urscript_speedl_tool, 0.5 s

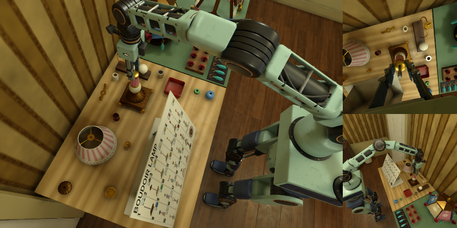R -69 718 510, 1 100 -1, 30 0 95, 37. Base. Camera 929, 10 90 42, 99 -11 0

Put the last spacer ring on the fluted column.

speedl(in_tool([0.000, 0.001, 0.010, 0.00, 0.00, 0.00]), a=5)
rq_move(166)
set_base([0.000, 0.000, 0.000])
